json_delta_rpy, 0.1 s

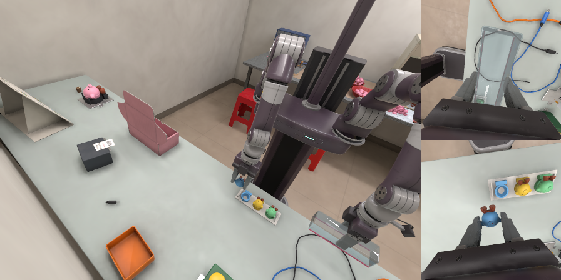R 449 -66 114, 15 0 -99, -6 100 -1, 43. L 429 305 152, 0 0 -100, 100 2 0, 58. Base. Camera 941 71 739, -64 -40 -66, -60 79 12

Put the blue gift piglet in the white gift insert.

{"right": {"position": {"x": -6.8, "y": 9.0, "z": 0.8}, "rotation": {"roll": 0.0, "pitch": 1.5, "yaw": -0.7}, "grip": 0.43}, "left": {"position": {"x": -0.1, "y": 0.4, "z": -0.1}, "grip": 0.51}}
